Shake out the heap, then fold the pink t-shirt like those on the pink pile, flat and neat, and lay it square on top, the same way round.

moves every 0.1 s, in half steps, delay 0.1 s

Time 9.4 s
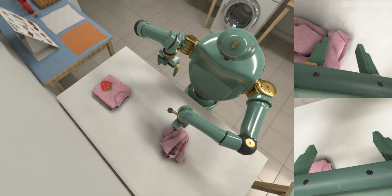C565 R531674380500600500571500429110e494647435 L551727306500600500577500564052e613668269

L502506501
L500510500
L500510500
L502510501
L503510500
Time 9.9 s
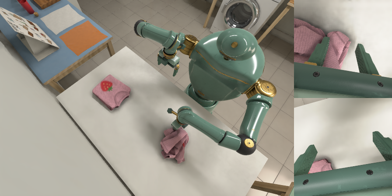C565 R531674380500600500571500429110e494647435 L551730306500600500577500564052e613670269

L501510498
L500512500
L500512500
L502514501
L502498501
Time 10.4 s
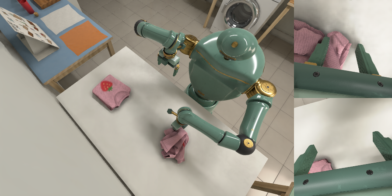C565 R531674381500600500571500429110e494646435 L551732306499600500577501564052e613671269

hold
L500502500
hold
hold
hold
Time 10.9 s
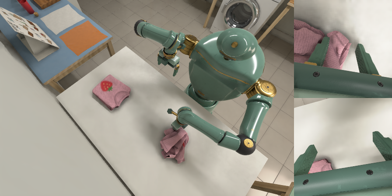C565 R531674380500600500571500429110e494647435 L551731306500600500577501564052e613671269

hold
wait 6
L500502500500500500493
hold
L500502503501500498500
hold
